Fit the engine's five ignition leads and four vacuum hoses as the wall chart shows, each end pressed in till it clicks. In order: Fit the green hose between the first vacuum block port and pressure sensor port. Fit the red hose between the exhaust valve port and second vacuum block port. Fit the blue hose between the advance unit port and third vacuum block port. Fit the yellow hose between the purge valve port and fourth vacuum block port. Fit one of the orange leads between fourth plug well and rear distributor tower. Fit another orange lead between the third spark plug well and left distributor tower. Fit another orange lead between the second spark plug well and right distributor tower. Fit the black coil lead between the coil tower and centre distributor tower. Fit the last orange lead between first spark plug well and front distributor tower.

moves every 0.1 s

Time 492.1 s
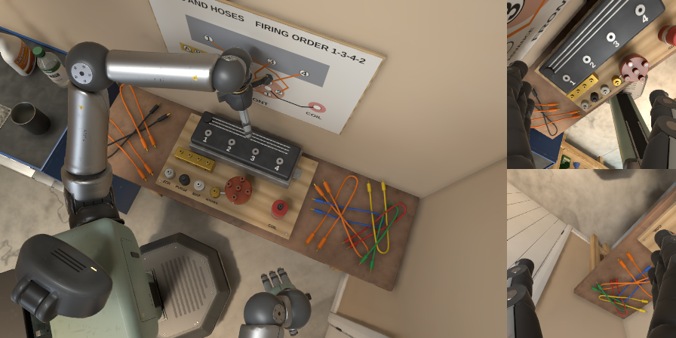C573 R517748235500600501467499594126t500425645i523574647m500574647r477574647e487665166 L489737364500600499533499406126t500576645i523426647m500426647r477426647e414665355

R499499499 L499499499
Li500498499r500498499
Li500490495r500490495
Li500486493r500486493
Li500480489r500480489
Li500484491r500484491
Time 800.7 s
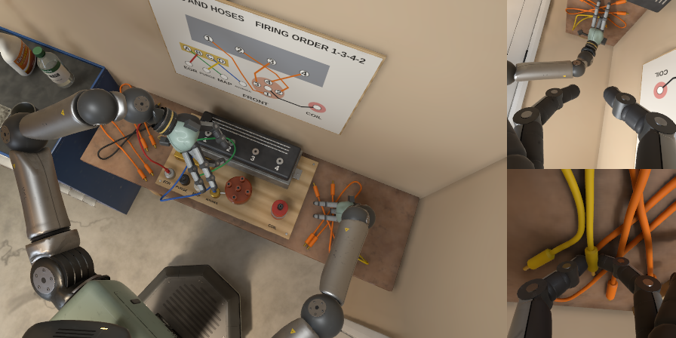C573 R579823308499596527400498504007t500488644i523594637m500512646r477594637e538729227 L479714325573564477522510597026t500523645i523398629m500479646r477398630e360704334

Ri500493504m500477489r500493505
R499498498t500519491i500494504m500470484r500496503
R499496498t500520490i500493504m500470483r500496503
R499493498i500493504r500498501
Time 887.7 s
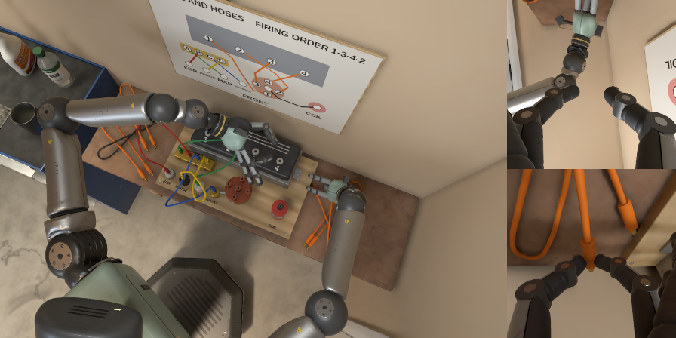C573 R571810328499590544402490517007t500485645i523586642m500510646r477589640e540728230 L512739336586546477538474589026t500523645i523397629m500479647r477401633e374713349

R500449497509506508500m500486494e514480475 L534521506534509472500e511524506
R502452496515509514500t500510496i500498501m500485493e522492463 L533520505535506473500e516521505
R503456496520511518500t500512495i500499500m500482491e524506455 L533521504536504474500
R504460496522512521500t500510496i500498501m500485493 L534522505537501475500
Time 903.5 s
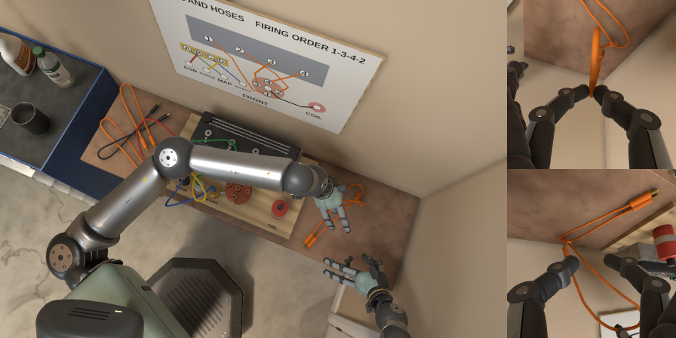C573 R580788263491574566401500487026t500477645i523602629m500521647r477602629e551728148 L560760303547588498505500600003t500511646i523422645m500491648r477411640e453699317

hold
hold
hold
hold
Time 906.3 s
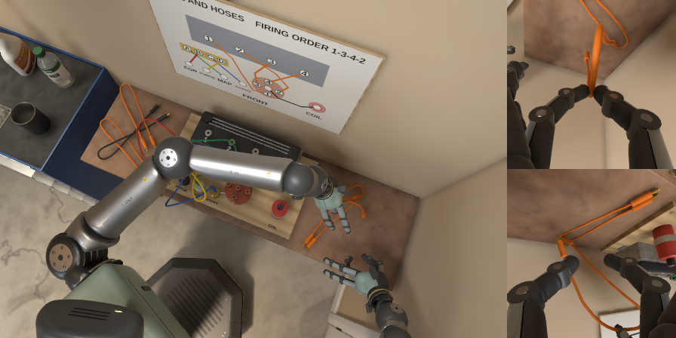C573 R580788263491574566401500487026t500477645i523602629m500521647r477602629e551728148 L560760303547588498505500600003t500511646i523422645m500491648r477411640e453699317

hold
hold
hold
hold
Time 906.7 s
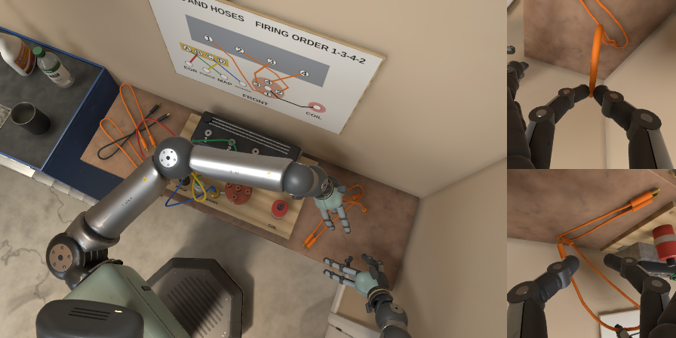C573 R580788263491574566401500487026t500477645i523602629m500521647r477602629e551728148 L560760303547588498505500600003t500511646i523422645m500491648r477411640e453699317

hold
hold
hold
hold
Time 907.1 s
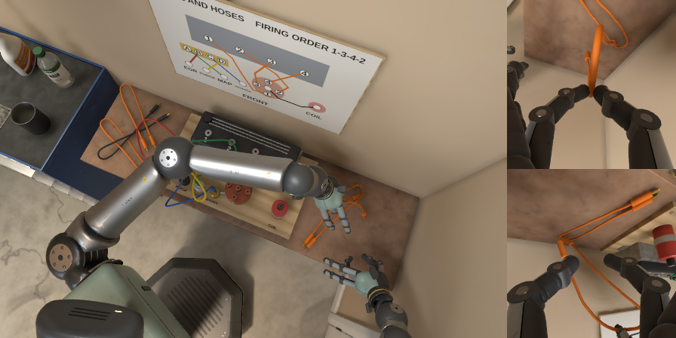C573 R580788263491574566401500487026t500477645i523602629m500521647r477602629e551728148 L560760303547588498505500600003t500511646i523422645m500491648r477411640e453699317

hold
hold
hold
hold
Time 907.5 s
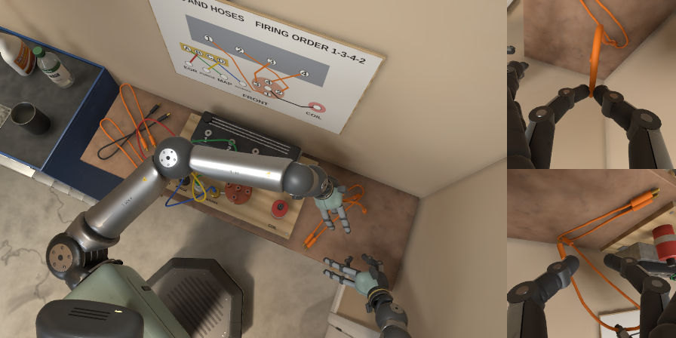C573 R580788263491574566401500487026t500477645i523602629m500521647r477602629e551728148 L560760303547588498505500600003t500511646i523422645m500491648r477411640e453699317

hold
hold
hold
hold
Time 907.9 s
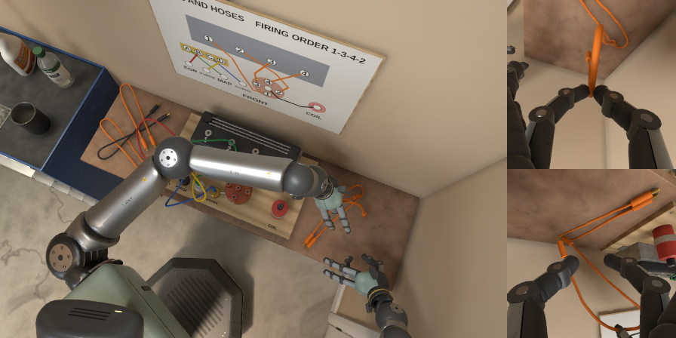C573 R580788263491574566401500487026t500477645i523602629m500521647r477602629e551728148 L560760303547588498505500600003t500511646i523422645m500491648r477411640e453699317

hold
hold
hold
hold
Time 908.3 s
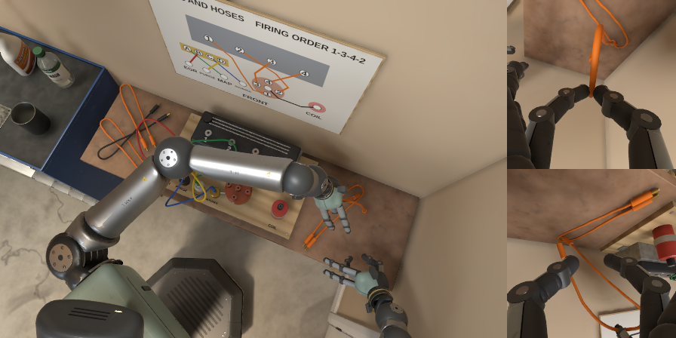C573 R580788263491574566401500487026t500477645i523602629m500521647r477602629e551728148 L560760303547588498505500600003t500511646i523422645m500491648r477411640e453699317

hold
hold
hold
hold
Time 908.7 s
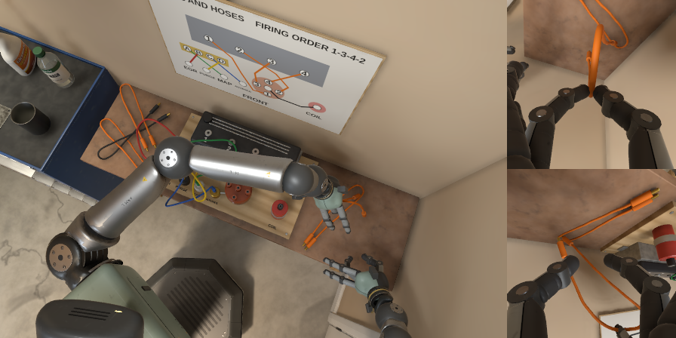C573 R580788263491574566401500487026t500477645i523602629m500521647r477602629e551728148 L560760303547588498505500600003t500511646i523422645m500491648r477411640e453699317

hold
hold
hold
hold
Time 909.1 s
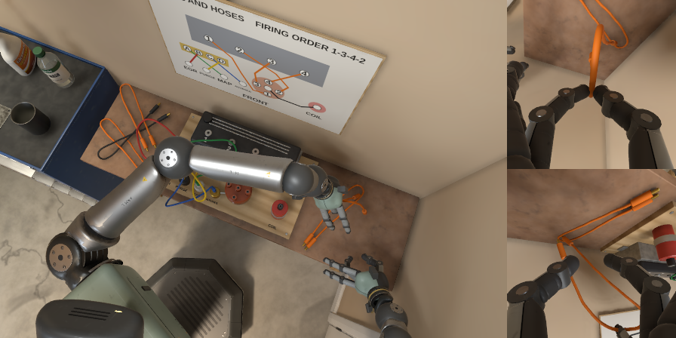C573 R580788263491574566401500487026t500477645i523602629m500521647r477602629e551728148 L560760303547588498505500600003t500511646i523422645m500491648r477411640e453699317

hold
hold
hold
hold
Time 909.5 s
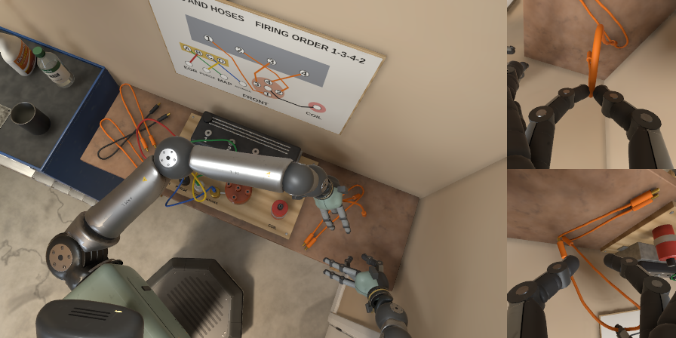C573 R580788263491574566401500487026t500477645i523602629m500521647r477602629e551728148 L560760303547588498505500600003t500511646i523422645m500491648r477411640e453699317

hold
hold
hold
hold
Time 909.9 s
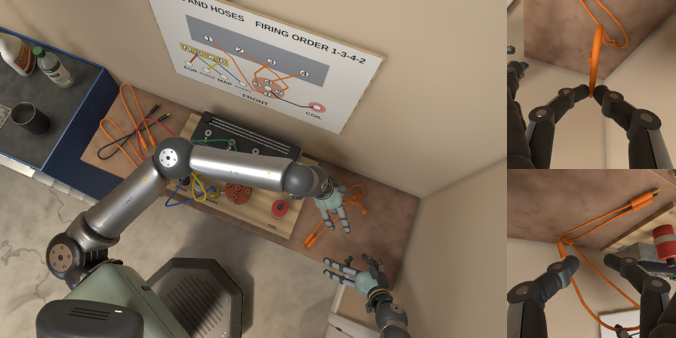C573 R580788263491574566401500487026t500477645i523602629m500521647r477602629e551728148 L560760303547588498505500600003t500511646i523422645m500491648r477411640e453699317

R506506509501499496500
R514514519502499493500
R519521527503499490500
R522524532504499486500
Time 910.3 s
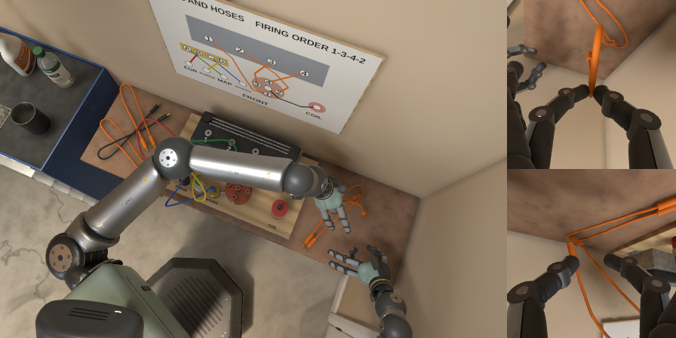C573 R587795272498573568402511486026t500477645i523602629m500521647r477602629e553730155 L560760303547588498505500600003t500511646i523422645m500491648r477411640e453699317

R523524536504498484500e508511532
R521522539504499484500e508511537
R512515540503500488500
R502507538501500493500
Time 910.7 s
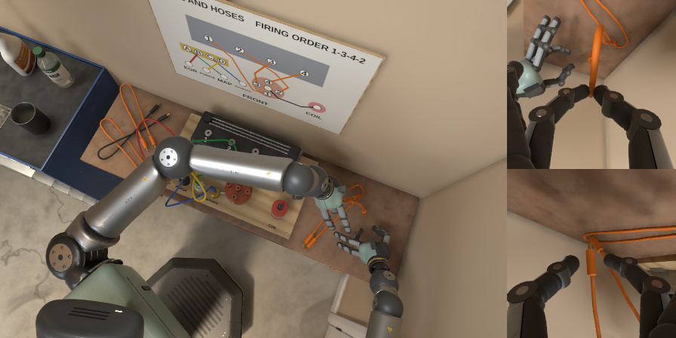C573 R595803288511569571406530485026t500477645i523602629m500521647r477602629e555734168 L560760303547588498505500600003t500511646i523422645m500491648r477411640e453699317

R496502533 L497500500
R494499528
R495499522
R496499517
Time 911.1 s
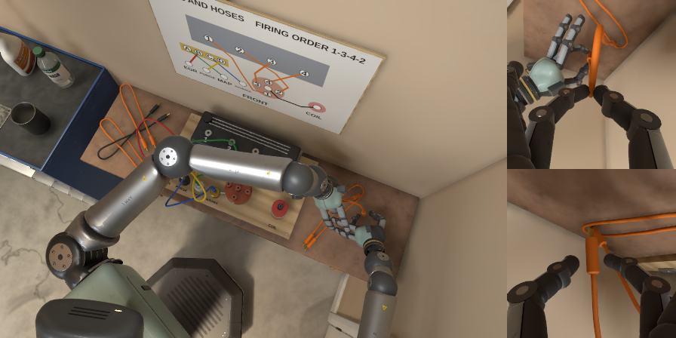C573 R593804300512569571406531485026t500477645i523602629m500521647r477602629e556736180 L560760303547588498505500600003t500511646i523422645m500491648r477411640e452699317

R497499510
hold
hold
hold
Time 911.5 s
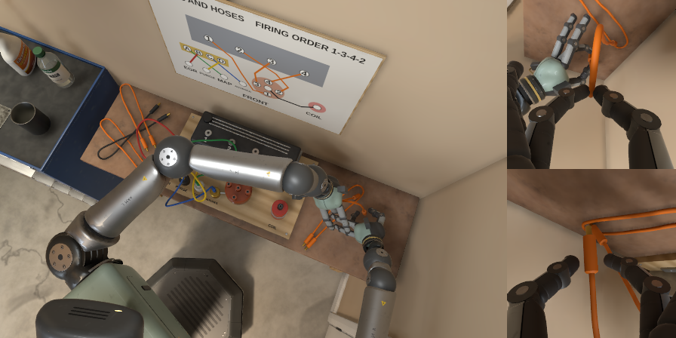C573 R593804302512569571406531485026t500477645i523602629m500521647r477602629e556736182 L560760303547588498505500600003t500511646i523422645m500491648r477411640e452699317

hold
hold
R499499498t500502500m500498500
R499498497501500499500t500505500m500495500
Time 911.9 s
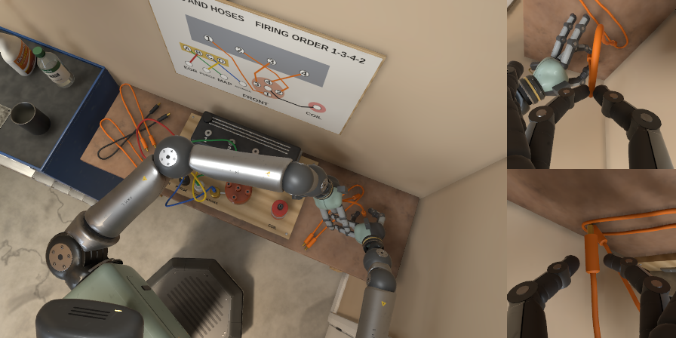C573 R593804301512569571406532485025t500478645i523602629m500520647r477602629e556736182 L560760303547588498505500600003t500511646i523422645m500491648r477411640e452699317

hold
Rt500505500m500495500
Rt500505500m500495500
Rt500505500m500495500
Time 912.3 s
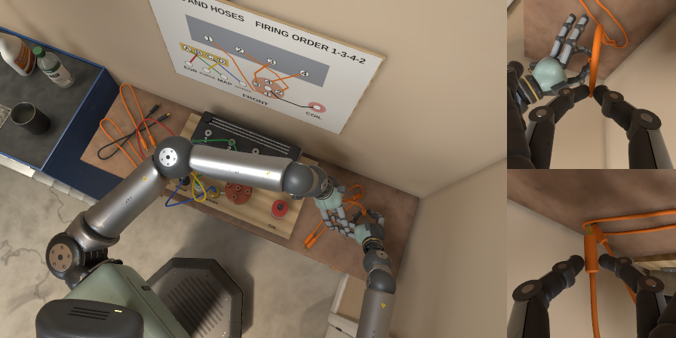C573 R593803301512568572407532485014t500483645i523602629m500515647r477602629e556736181 L560760303547588498505500600003t500511646i523422645m500491648r477411640e452699317

Rt500505500m500495500
Rt500501499m500498499
Rt500516492i500498502m500474486r500498502
Rt500531481i500496504m500455466r500496503
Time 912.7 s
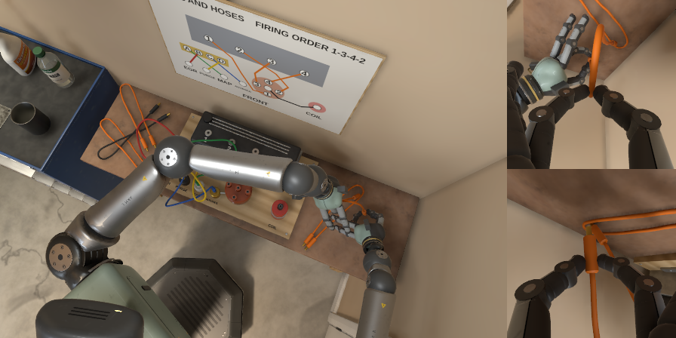C573 R593803301512568572407532485009t500486644i523602630m500512646r477602630e556736181 L560760303547588498505500600003t500511646i523422645m500491648r477411640e452699317

Rt500540471i500494505m500447450r500494505
Ri500494505r500494505
Ri500494505r500494505
Rt500537473i500494505r500493505
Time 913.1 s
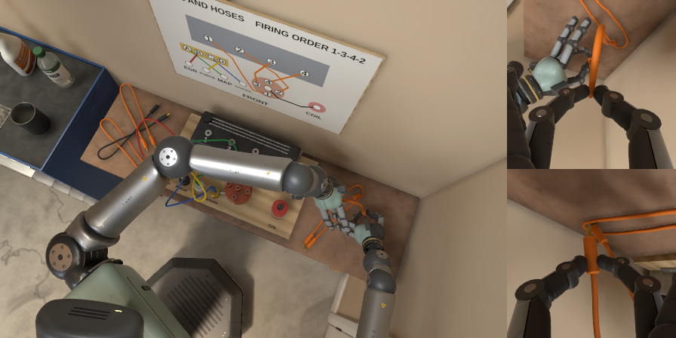C573 R593803301512568572406532485007t500488643i523596635m500512645r477595635e556736181 L560760303547588498505500600003t500511646i523422645m500491648r477411640e452699317

Ri500493505r500493504
Ri500493505r500493504
Ri500496503r500493504
Ri500496502r500494503
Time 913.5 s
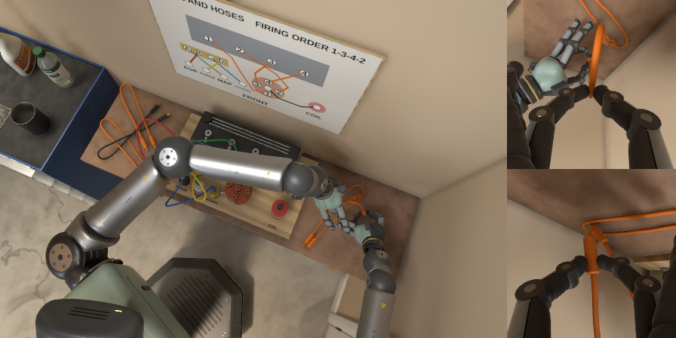C573 R593803301512568572406532485007t500488643i523589640m500512645r477587640e556736181 L560760303547588498505500600003t500511646i523422645m500491648r477411640e452699317

Ri500498501r500495503
Rr500495503
Rt500536474i500497502
Rr500496502
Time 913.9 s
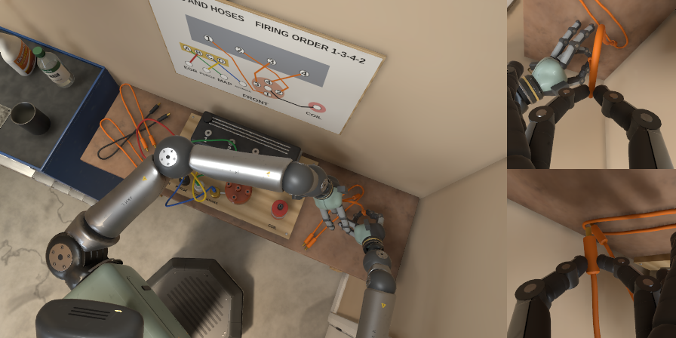C573 R593803301512568572407532485007t500488643i523586642m500512645r477581643e556736181 L560760303547588498505500600003t500511646i523422645m500491648r477411640e452699317

Rr500496502
Ri500499500
hold
hold
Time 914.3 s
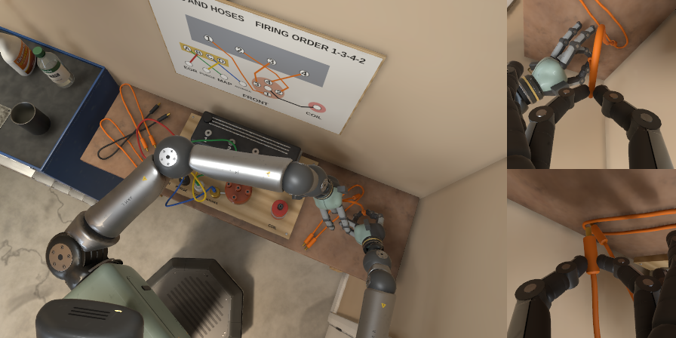C573 R593803301512568572406532485007t500488643i523584643m500512645r477578645e556736181 L560760303547588498505500600003t500511646i523422645m500491648r477411640e452699317

Ri500498501
Ri500496502
hold
hold
hold
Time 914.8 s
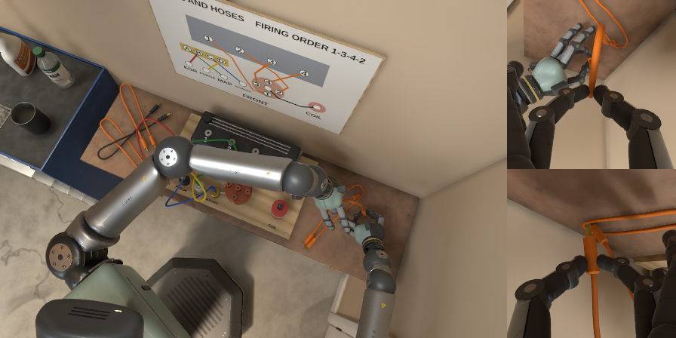C573 R593803301512568572406532485007t500488643i523580644m500512645r477578645e556736181 L560760303547588498505500600003t500511646i523422645m500491648r477411640e452699317

hold
Lt500480489i500496498m500529482r500498498
Lt500494495i500487493m500511492r500496497
Lt500508498i500481489m500493498r500488491
Lt500512499i500483489m500488499
Lt500514500i500487491m500486500
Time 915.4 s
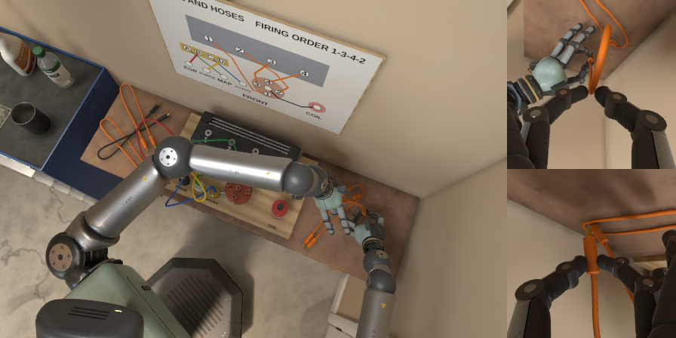C573 R593803301512568572406532485007t500488643i523580644m500512645r477578645e556736181 L560760303547588498505500600010t500515644i523406636m500487646r477405636e452699317

Lt500509500i500491493m500491500r500496497
Lt500504500m500497500r500496496
hold
L493490500
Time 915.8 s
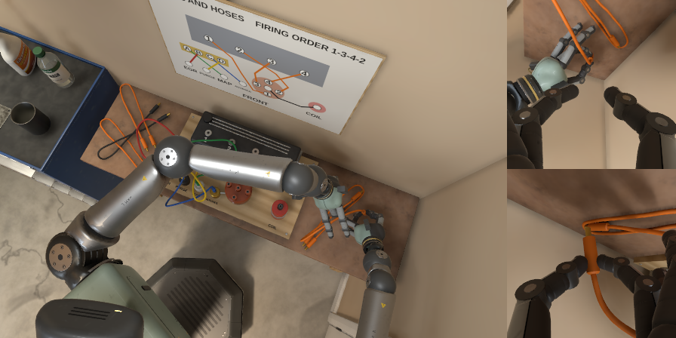C573 R593803301512568572407532485006t500488643i523580644m500512645r477578645e556736181 L560760303547588498505500600027t500523645i523398629m500478646r477400631e452699317

L486478500t500499500r500498498
L478485497500500498500
L472506492499501496500
R498490499501499498500 L473528485499503493500
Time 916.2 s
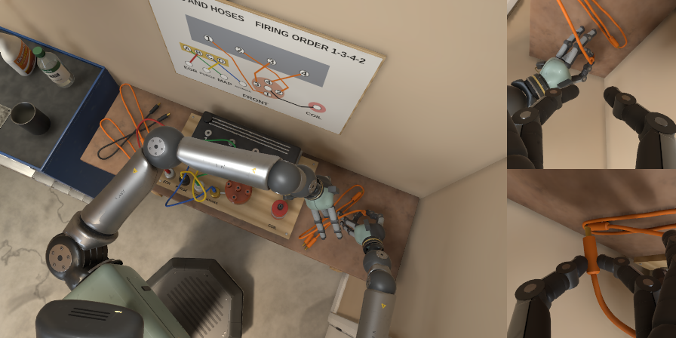C573 R593803301512568572407532485006t500488643i523580644m500512645r477578645e556736181 L552757301550587497505500600027t500523645i523397629m500479646r477398629e445698324

R498477497502498495500 L478543480499504491500
R497464494504497491500 L481550476499504490500e483536526
R497455492506495488500 L482551475499504489500e484537522
R496447491507494485500e499484475 L485549479499503490500e488538517
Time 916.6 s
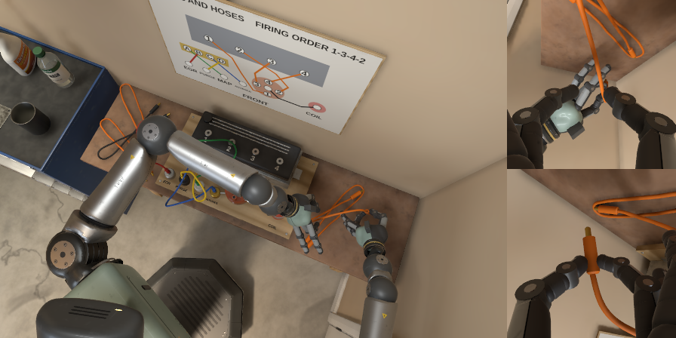C573 R593790299517562576412544483006t500488643i523580644m500512645r477578645e556732173 L545777292561579494511500599026t500522645i523397629m500479646r477398629e437712336

R495441491509493481500e497484473 L487548484499502493500e493536511
R495439491509494477500 L491544491499501496500
R495440491509494476500 L496536497
R495438491509495476500 L499522500
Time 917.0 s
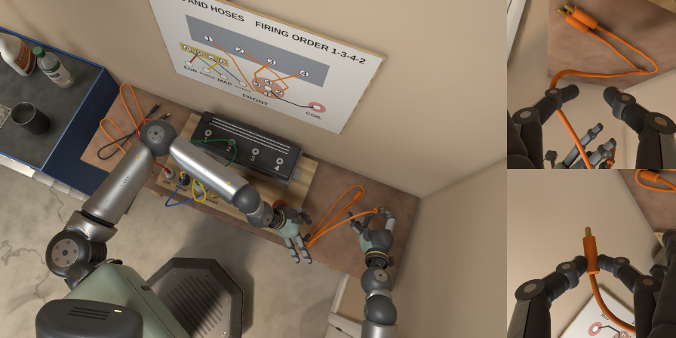C573 R591764295527545585433572483006t500488643i523580644m500512645r477578645e554726160 L541795288567574492512500599026t500522645i523397629m500479646r477398629e435725339

R495438490509496475500 L499509500
R494440489507498476500
R493443488506499479500e494491483
R493449488505499484500e494489485
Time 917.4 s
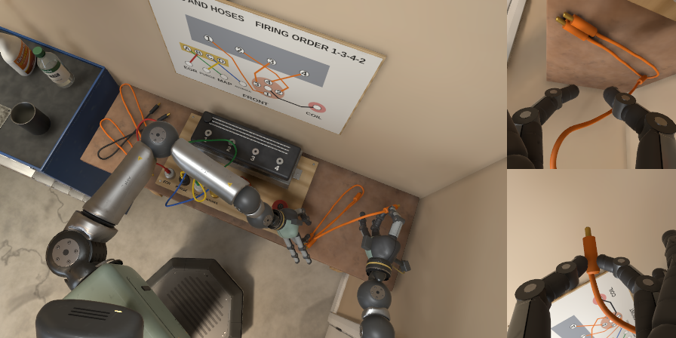C573 R590738290536525590462592490006t500488643i523580644m500512645r477578645e551723150 L542798287567574492513500599026t500522645i523397629m500479646r477398629e435727339

R494458489504499488500e495493488
R494468488502500493500
R494475487
R493482488
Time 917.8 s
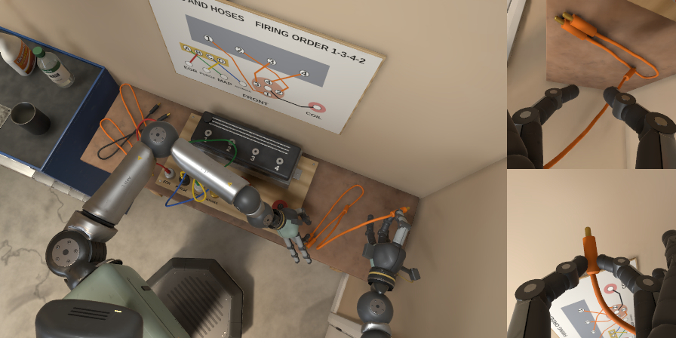C573 R588724285538517591473596493006t500488643i523580644m500512645r477578645e549720145 L542798288567574492512500599026t500522645i523397629m500479646r477398629e435727339

R493486490t500536475i500499500m500447450
R494490491
R496491492
R497494495i500499500
